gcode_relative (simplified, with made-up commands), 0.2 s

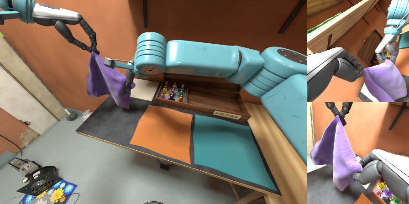R 552 82 191, 12 39 -91, 99 4 15, 0, tips 16 41 122, 21 55 125, 4 57 124. L 586 195 321, 21 -31 -93, -48 79 -37, 0, tips 15 -43 122, 21 -55 125, 5 -53 123. Base. Head -3 43. Camera 184 -4 427, 73 -4 -68, -5 -100 0

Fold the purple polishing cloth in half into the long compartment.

T1 G91 G1 X-3.6 Y-11.3 Z9.4 A-3.0 B-2.6 C-2.5 S0.2
T2 G91 G1 X0.3 Y0.8 Z-5.5 A-0.8 B-0.1 C3.8 S0.2
